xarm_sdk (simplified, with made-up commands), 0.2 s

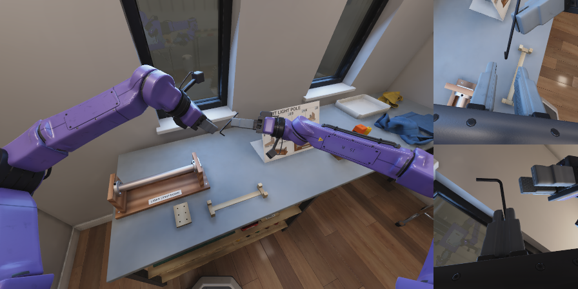R 564 -62 434, 27 96 -5, -71 24 66, 3. L 532 23 444, 32 -56 -76, -87 -50 0, 26. Base. Head 0 45. Camera 132 0 759, 71 0 -71, 0 -100 0
right.set_servo_cartesian([563.7, -62.5, 433.6, 94.7, 48.4, 167.9])
right.set_gripper_position(27)
left.set_servo_cartesian([532.3, 23.1, 443.6, 179.8, -40.3, -60.2])
left.set_gripper_position(237)
base.move(0.0, 0.0, 0.0)
head.move(0.0, 45.0)

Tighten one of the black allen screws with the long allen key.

right.set_servo_cartesian([563.4, -62.6, 433.5, 94.7, 48.5, 168.0])
right.set_gripper_position(2)
left.set_servo_cartesian([532.3, 22.9, 443.3, 179.8, -40.3, -60.2])
